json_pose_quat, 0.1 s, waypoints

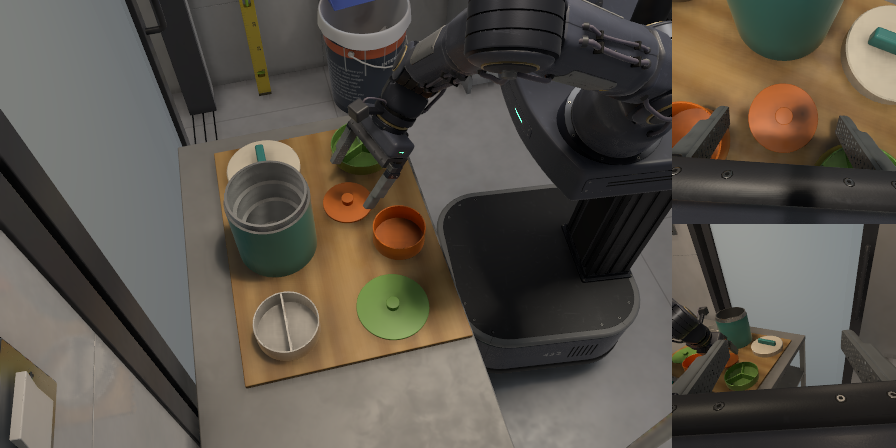R 292 -273 1121, 85 52 -11, 52 -85 0, 110. L 483 145 856, 51 22 -83, 40 -92 0, 104. Base. Camera 531 801 1685, -1 -56 -83, -99 10 -6
{"right": {"position": [0.292, -0.273, 1.121], "rotation": [0.181, -0.717, -0.204, -0.642], "gripper": 0.110}, "left": {"position": [0.483, 0.145, 0.856], "rotation": [0.060, -0.937, -0.194, -0.285], "gripper": 0.104}, "base": [0.000, 0.000, 0.000]}

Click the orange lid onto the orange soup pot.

{"right": {"rotation": [0.181, -0.716, -0.204, -0.642]}, "left": {"position": [0.493, 0.150, 0.826], "rotation": [0.059, -0.937, -0.194, -0.286], "gripper": 0.064}}
